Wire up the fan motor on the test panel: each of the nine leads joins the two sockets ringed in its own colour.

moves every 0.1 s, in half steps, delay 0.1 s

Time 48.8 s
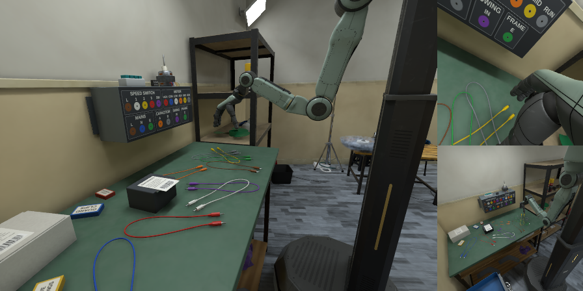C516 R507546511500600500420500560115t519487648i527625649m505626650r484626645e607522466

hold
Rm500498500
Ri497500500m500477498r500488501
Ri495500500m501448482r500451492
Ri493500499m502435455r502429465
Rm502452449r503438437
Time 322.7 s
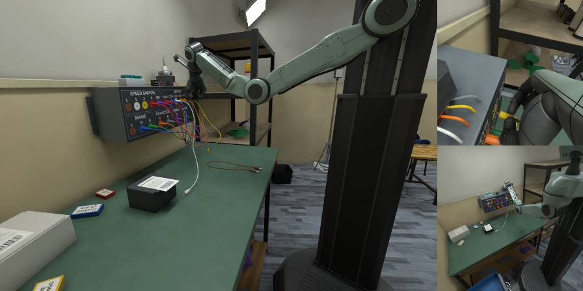C516 R460513518458590506546515587000t522542629i525567631m508555575r487552567e539502450

R494496505t502512494i502488493m500499501
R492496507t502515493i502486492
R490498507t503517491i503484490
R489500504t503520489i501482487
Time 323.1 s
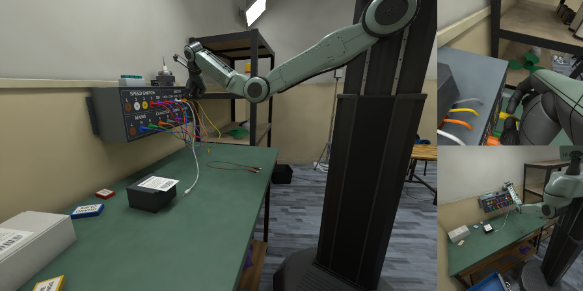C516 R459513519458590507546515587000t521542629i530566631m508554576r487551568e538501450

Rt505521488i498481486
Rt507523486i501478484
Rt504515492i502487492
Rt504514493i502487493
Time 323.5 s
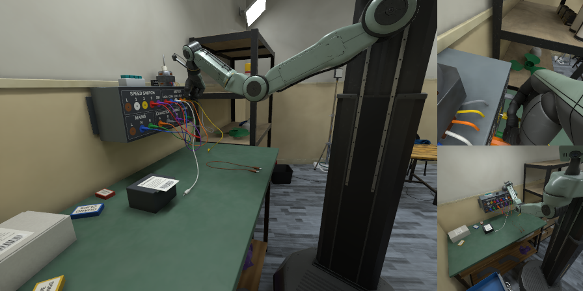C516 R457512519458590507546515587000t520548626i526560628m508554576r487551568e537499451

Rt504512495i502490495m500500501r500500501
Rt503510496i501492496m500500502r500499502
Rt503508497i501493497m500500503r500499503
Rt503505499i500496499m500499504r500499503
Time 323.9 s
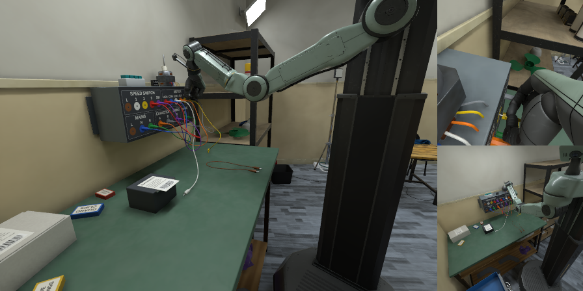C516 R458512519457590507546515587000t520548627i527560628m508553578r487551569e537499451

Rt502502500i498499500m500499504r500499504
Rm500499504r500499504
Rt502502500i500499500r500499502
R500506500t502501500i500501500r500500501
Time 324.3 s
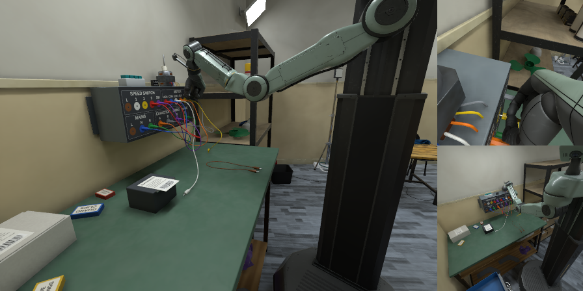C516 R458512519457590507546515587000t521547628i526560629m508552582r487549574e537499451

R498502499t501497500i499506501m500500503r500500502
R498498499t501493500i498513501m500500506r500499505
Rt501491501i498514502m500500506r500499505
R504500498500498500500i499512502m500500503
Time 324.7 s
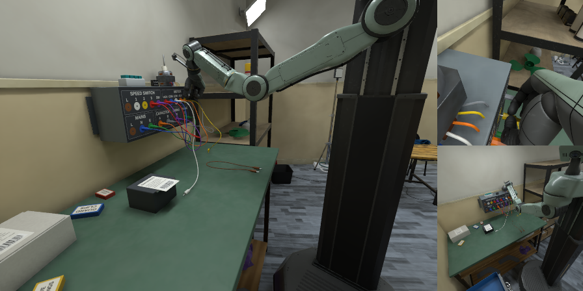C516 R457512519458590507546515587000t522542628i525568630m508552587r487548577e537499451

R510506497504494498500i499508501m500501502
R517512498507490498500t500499500i499506501r500500501
R518514496507490498500
R517514498505492496500
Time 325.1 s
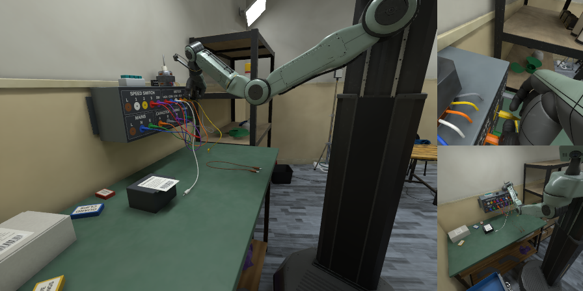C516 R460512518458591508542511590008t522537629i524575630m508553590r487548580e539502450

R511516498t500501500
R504516501
Ri499502501
Ri499501502
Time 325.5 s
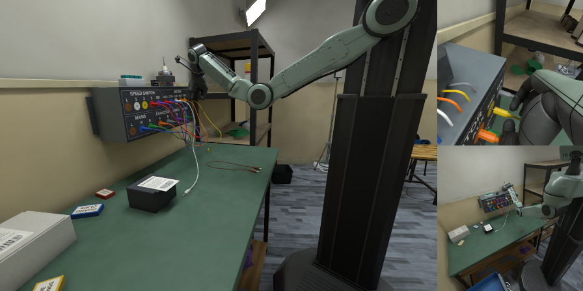C516 R462514517459591509539508592007t522538629i524576630m508553590r487548580e541507448

hold
hold
hold
Ri499501501
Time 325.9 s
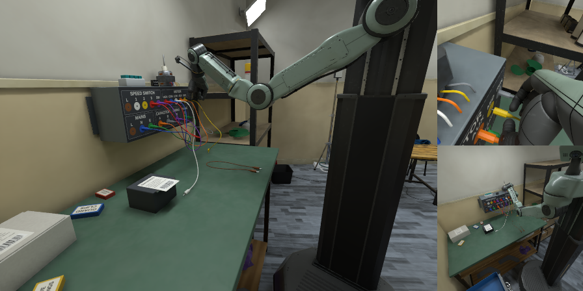C516 R462514517459591509540508591007t522538629i524575631m508553590r487548580e541507448

hold
hold
hold
Rt500502500i500497500
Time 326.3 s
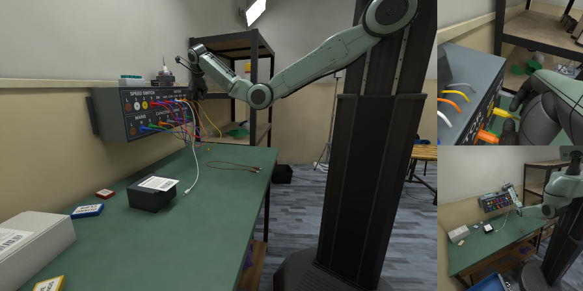C516 R462514517459591509540508591006t522538629i524574631m508553590r487548580e541507448

Rt500504500i500495500
Ri501495500
Rt500504500i501495500
Rt500503500i501495500
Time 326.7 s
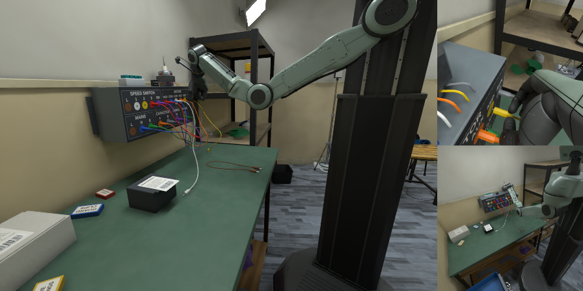C516 R462515517460591509540509591001t522541629i524570631m508553590r487548580e541507448

Rt500503500i500495500
Rt500504500i500495500
Rt500505499i500500499
Rt501508496i501492496m500500498r500500499
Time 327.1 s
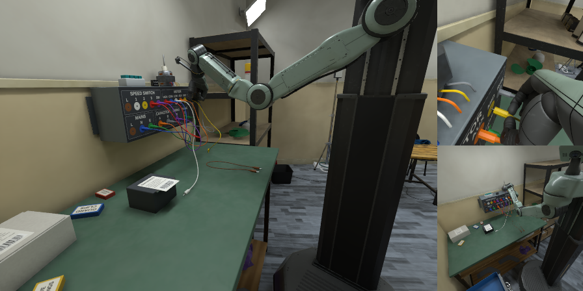C516 R462515517459591508539509591000t522543630i525566632m508553590r487548580e541507449

Rt503517490i504483489m500499496r500500496
Rt504522486i505478485
Rt503518489i504482489m500500496r500500496
Rt502514492i503486492m500500496r500500497
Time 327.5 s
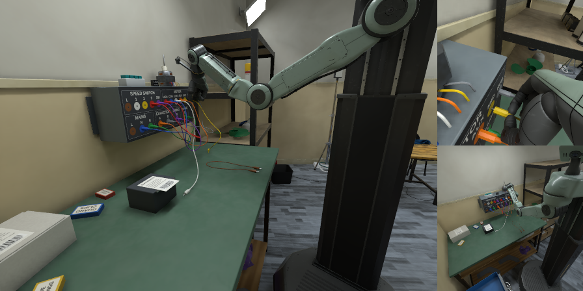C516 R462515517459591508539509591000t522545629i525564630m508552586r487548576e541507449

Rt502511494i502489494m500500496r500500497
Rm500500496r500500497
Rm500500496r500501497
Rt502514492i503486492m500500496r500501497
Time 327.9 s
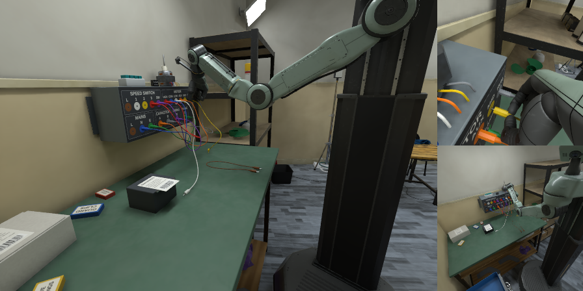C516 R462515518459591508540509591000t522545629i525564631m508552581r487548573e541507449

Rt503518490i504483490m500500496r500501497
R494500501t503520488i504481488r500501497
R490500503t504522486i505479485m500501498
R488500503t504524484i505477483r500501498
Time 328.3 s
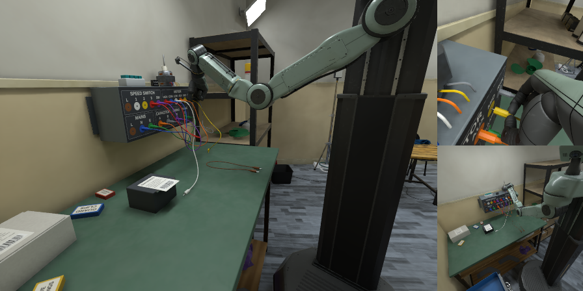C516 R462515518460591508540510591000t521545629i525564631m508553577r487550569e541507449

R485500503m500501499r500502499
R484500505i505477484
R480500507
R480502507
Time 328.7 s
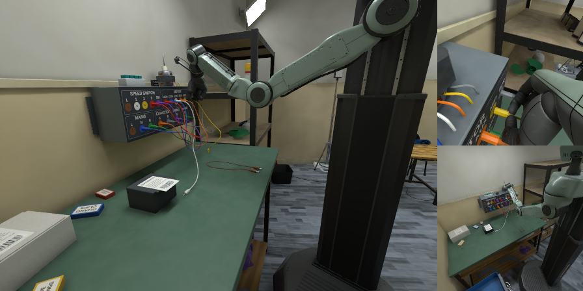C516 R460515518459591509540509591000t521546628i525564630m508554576r487552567e540505449

R480504507
R477504507
R473504509
R469504511
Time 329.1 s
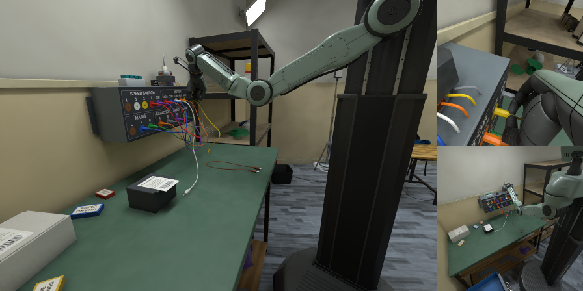C516 R460515518460591509541509591000t520546628i525564631m508554576r487552567e539504449

R468504513
R490506503500498500500
hold
R489506504
